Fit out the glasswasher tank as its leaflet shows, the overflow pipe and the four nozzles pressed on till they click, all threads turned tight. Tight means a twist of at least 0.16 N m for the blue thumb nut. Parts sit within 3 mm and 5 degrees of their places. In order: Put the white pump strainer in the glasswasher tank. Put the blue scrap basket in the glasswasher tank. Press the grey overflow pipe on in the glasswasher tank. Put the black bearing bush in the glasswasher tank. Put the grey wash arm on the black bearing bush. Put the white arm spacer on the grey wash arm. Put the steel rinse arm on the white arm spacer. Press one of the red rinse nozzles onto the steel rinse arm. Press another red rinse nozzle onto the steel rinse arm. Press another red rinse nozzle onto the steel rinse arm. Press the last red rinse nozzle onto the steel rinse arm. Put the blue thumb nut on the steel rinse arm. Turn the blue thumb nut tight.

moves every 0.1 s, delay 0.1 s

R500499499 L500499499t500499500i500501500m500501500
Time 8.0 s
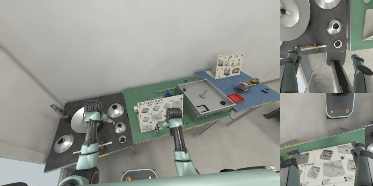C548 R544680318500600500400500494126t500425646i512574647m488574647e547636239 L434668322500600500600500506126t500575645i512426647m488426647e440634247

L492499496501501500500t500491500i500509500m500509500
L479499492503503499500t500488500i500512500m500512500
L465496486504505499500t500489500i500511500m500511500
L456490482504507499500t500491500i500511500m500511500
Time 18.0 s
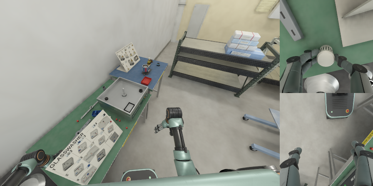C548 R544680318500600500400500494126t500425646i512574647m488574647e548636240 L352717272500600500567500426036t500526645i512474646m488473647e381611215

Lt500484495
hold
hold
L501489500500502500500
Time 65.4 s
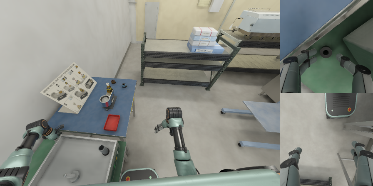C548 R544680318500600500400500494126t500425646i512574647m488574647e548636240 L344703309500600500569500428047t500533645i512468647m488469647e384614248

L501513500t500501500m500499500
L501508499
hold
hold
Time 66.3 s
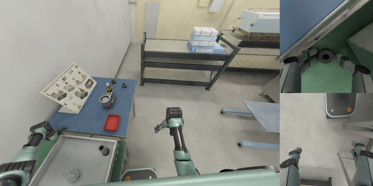C548 R544680318500600500400500494126t500425646i512574647m488574647e548636240 L344708309500600500569500428042t500530645i512471647m488471647e386615251

Lt500489500i500511500m500511500
Lt500497499i500502499m500502499
Lt500493497i500505498m500505498
Lt500488495i500508497m500508497
Lm500509497
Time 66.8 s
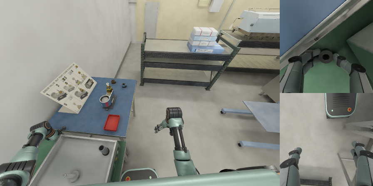C548 R544680318500600500400500494126t500425646i512574647m488574647e548636240 L344708309500600500569500428030t500524645i512477646m488477647e386615251

Lt500487496i500510497m500511497
hold
hold
hold
hold
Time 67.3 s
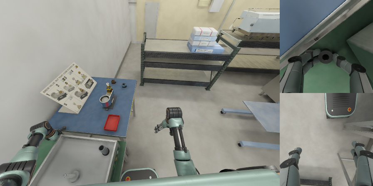C548 R544680318500600500400500494126t500425646i512574647m488574647e548636240 L344708309500600500569500428029t500523645i512477646m488477646e386615251

hold
L500498499
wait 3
L500485499500501500500
L498470498500503499500
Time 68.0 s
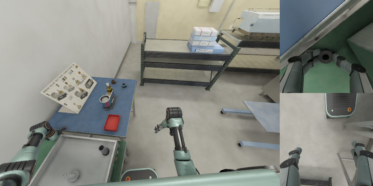C548 R544680318500600500400500494126t500425646i512574647m488574647e548636240 L344707309500600500569500428029t500523645i512477646m488477646e385614249

L496456495499506499500
L496450496498509498500
L500447501498511498500
L506446507499512499500
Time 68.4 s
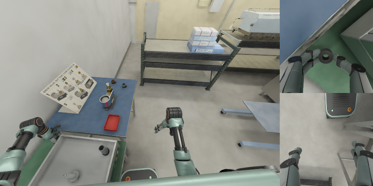C548 R544680318500600500400500494126t500425646i512574647m488574647e548636240 L342688309501600498561498421029t500523645i512477646m488477646e377608241

L514449512500514500500
L522453515500516500500
L533464516500516500500
L541476515501515500500
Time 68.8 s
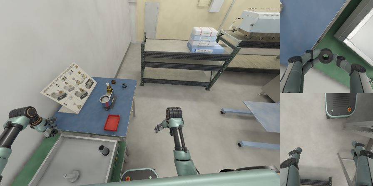C548 R545680318500600500400500494126t500425646i512574647m488574647e548636240 L349668314501600498542498409029t500523645i512477646m488477646e373604240

L543488512501514500500
L539497508501512500500
L531501505501509500500
L522502503501505500500
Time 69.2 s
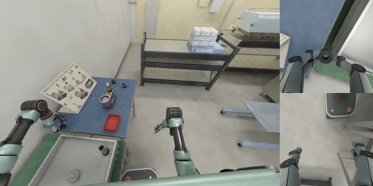C548 R544680318500600500400500494126t500425646i512574647m488574647e547636240 L366664319500600499524499403029t500523645i512477646m488477646e378610241

L512501501501502500500
hold
hold
hold
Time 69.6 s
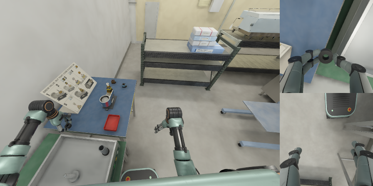C548 R544680318500600500400500494126t500425646i512574647m488574647e547636240 L370664320500600500521500402029t500523645i512477646m488477646e380611241

R501497499 L501496499
R501491499e500492501 L501489499e501492502
R501482500e500483501 L501481499e501483502
R501476500e500478501 L501476499e500478502
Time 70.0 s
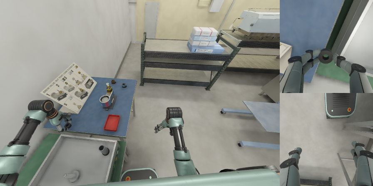C548 R544679318500600500400500494126t500425646i512574647m488574647e547635240 L370664320500600500521500402029t500523645i512477646m488477646e379610241

R501474499e500479502 L501474499e499478501
R501476499e500480501 L501475499e500479501
R501480499e500480501 L501478499e501481501
R501485499e501480500 L501484499e503483501
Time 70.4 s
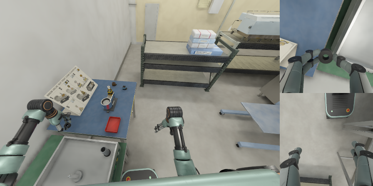C548 R544678318500600500400500494126t500425646i512574647m488574647e547636240 L370662320500600500521500402029t500523645i512477646m488477646e379611241

R501492499e501486499 L501491499e504489501
hold
hold
hold
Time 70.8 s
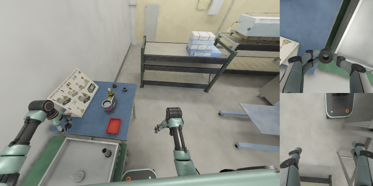C548 R544680318500600500400500494126t500425646i512574647m488574647e547636240 L370664320500600500521500402029t500523645i512477646m488477646e380611241

hold
hold
B495499501
B484496502
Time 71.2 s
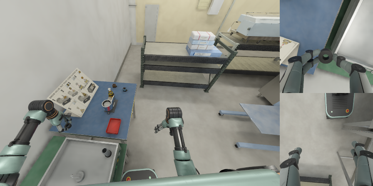C548 R544680318500600500400500494126t500425646i512574647m488574647e548636240 L370664320500600500521500402029t500523645i512477646m488477646e380611241

B472493503
B461491504
B452489506
B444486507
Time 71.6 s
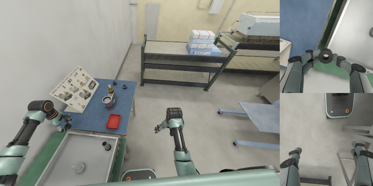C548 R545680317500600500400500494126t500425646i512574647m488574647e548636238 L371664319500600500521500402029t500523645i512477646m488477646e379611239

B440485507
B437485507
B438485508
B441485508
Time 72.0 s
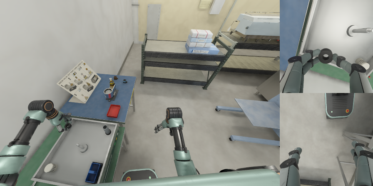C548 R544680318500600500400500494126t500425646i512574647m488574647e547636240 L370664320500600500521500402029t500523645i512477646m488477646e379611241

B446487507
L501499499 B455489505
B463491504
B475494503
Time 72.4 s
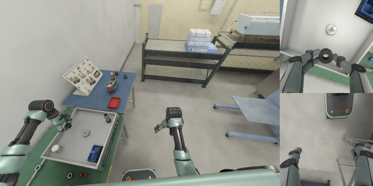C547 R544680319500600500400500494126t500425646i512574647m488574647e547636242 L370664321500600501521501402029t500523645i512477646m488477646e379612243

B487497502
R500501503
hold
hold
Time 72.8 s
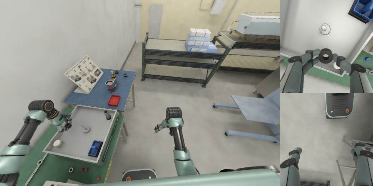C548 R544680318500600500400500494126t500425646i512574647m488574647e548636240 L370664320500600500521500402029t500523645i512477646m488477646e380611241

hold
hold
hold
hold
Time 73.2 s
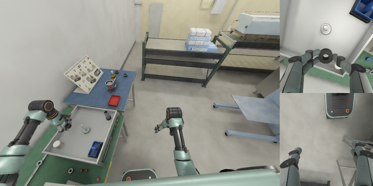C548 R544680318500600500400500494126t500425646i512574647m488574647e548636240 L370664320500600500521500402029t500523645i512477646m488477646e379611241

hold
hold
L513497505500504500500
L525495509500508500500
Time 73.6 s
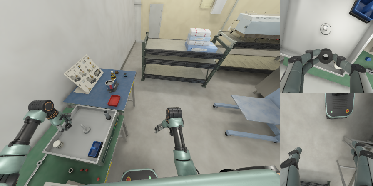C548 R545680318500600500400500494126t500425646i512574647m488574647e548636240 L372664321500600500518500402029t500523645i512477646m488477646e381612242

L533496510500510500500
L535499510500511500500
L530503507500509500500
L521504504500506500500
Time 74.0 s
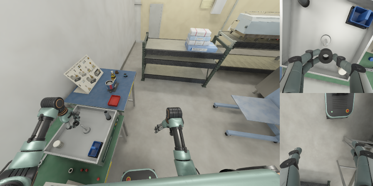C548 R544680318500600500400500494126t500425646i512574647m488574647e547636240 L384664325500600500505500400029t500523645i512477646m488477646e388618246

L511503501500503500500
hold
hold
hold
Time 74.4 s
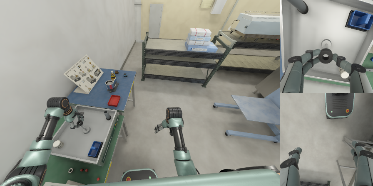C548 R544680318500600500400500494126t500425646i512574647m488574647e548636240 L388665326500600500501500400029t500523645i512477646m488477646e393621248

hold
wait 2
L500501498
L500504497
L500506498
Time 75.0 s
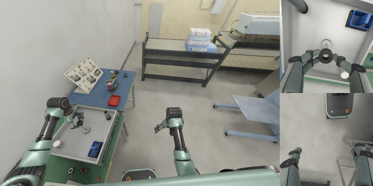C548 R544680318500600500400500494126t500425646i512574647m488574647e548636240 L388666325500600500501500400029t500523645i512477646m488477646e393621247

L501506499
L501506499
L501506499
L501508499
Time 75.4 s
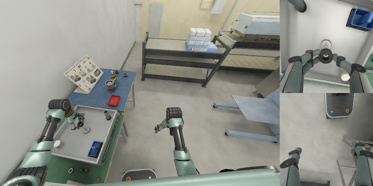C548 R544680318500600500400500494126t500425646i512574647m488574647e548636240 L388670325500600500501500400029t500523645i512477646m488477646e394622247

L501511499
L501518499
L501524499
L501527499
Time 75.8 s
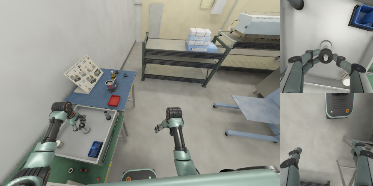C548 R544680318500600500400500494126t500425646i512574647m488574647e548636240 L388678325500600500501500400029t500523645i512477646m488477646e397624246

L501529499
L501529499
L501527499
L500517499
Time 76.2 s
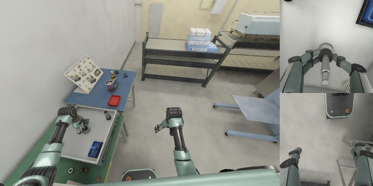C548 R544680318500600500400500494126t500425646i512574647m488574647e548636240 L388689325501600499501499400029t500523645i512477646m488477646e400626247

L501507499
L501501499
hold
hold
hold
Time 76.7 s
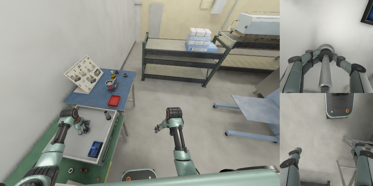C548 R544680318500600500400500494126t500425646i512574647m488574647e547636240 L388693325500600500501500400029t500523645i512477646m488477646e402626247

hold
L501500499
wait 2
Lt500491498i500508498m500508498
Lt500497499i500503499m500503499
Lt500501500i500499500m500499500
Lt500502500i500498500m500498500
Lt500503500i500497500m500497500
L500500499t500504500i500496500m500496500
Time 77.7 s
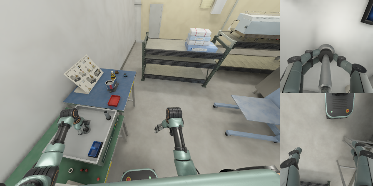C548 R544680318500600500400500494126t500425646i512574647m488574647e547636240 L388693325500600500501500400032t500525645i512476646m488476646e402626247

Lt500508500i500492500m500491500
Lt500506500m500489500
hold
Lm500497500
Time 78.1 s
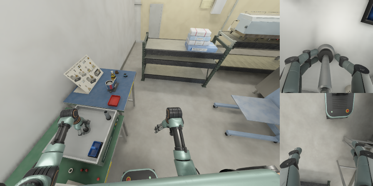C548 R544680318500600500400500494126t500425646i512574647m488574647e547636240 L388693325500600500501500400045t500532645i512469646m488469646e402626247

Lt500501500m500501500
hold
hold
L501485499t500509500i500491500m500492500
L501470499t500510500m500491500
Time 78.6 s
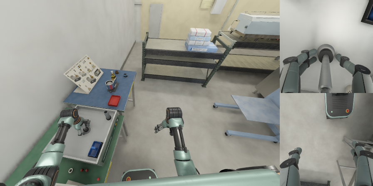C548 R544680318500600500400500494126t500425646i512574647m488574647e547636240 L388691325500600500501500400052t500535645i512466646m488466646e401626247

L501457499i500492500
L500450498500501500500
L496451497500504499500
L491458494500508498500
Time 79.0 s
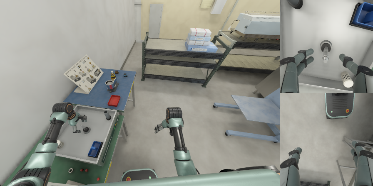C548 R544680318500600500400500494126t500425646i512574647m488574647e547636240 L387671325500600500499500400067t500543645i512459646m488458646e394622246

L480471487500513497500
L470484478499516496500
L463495470499517496500
L462503465498517496500
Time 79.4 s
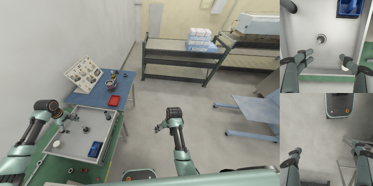C548 R544680318500600500400500494126t500425646i512574647m488574647e548636240 L375664316505600499477500403068t500543645i512459646m488458646e378610238

L463508462498516497500
L466510462498514497500
L467511462497514497500
L467512462497514498500
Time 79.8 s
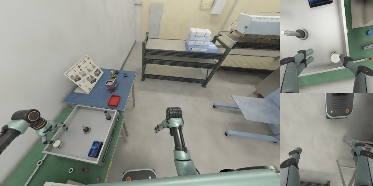C548 R545680318500600500400500494126t500425646i512574647m488574647e548636240 L361668302509599494457498410068t500543645i512459646m488458646e368598229

L467513460498513498500
L468514459498513497500
L470514458498513497500
L473515457498513498500
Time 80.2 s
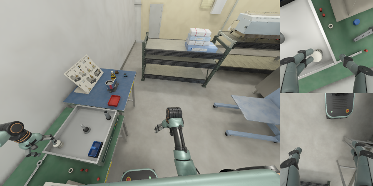C548 R545680318500600500400500494126t500425646i512574647m488574647e548636240 L345675283511599488438498422068t500543645i512459646m488458646e361581222

L475517457499513498500
L478519457500513498500
L481520456501513499500
L484523454502513500500
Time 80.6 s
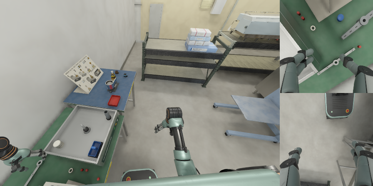C548 R545680318500600500400500494126t500425646i512574647m488574647e548636240 L336683267512598486425499433068t500543645i512459646m488458646e360577220

L487524453503513501500
L490524452503514501500
L492522453504514501500
L494522451505514501500
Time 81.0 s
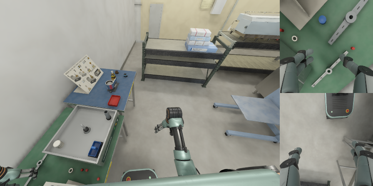C548 R545680318500600500400500494126t500425646i512574647m488574647e548636240 L330693247509599488414502450068t500543645i512459646m488458646e361577215

L496520450505515502500
L498519451504515502500
L500519449504515502500
L501518450504515502500
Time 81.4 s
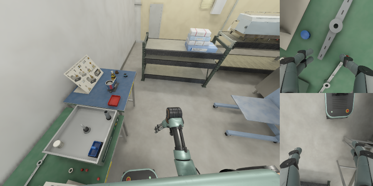C548 R545680318500600500400500494126t500425646i512574647m488574647e548636240 L328703226505600493405503470068t500543645i512459646m488458646e364579206

L502516455504515503500
L502513464504514503500
L502509474503510502500
L502507484502507501500
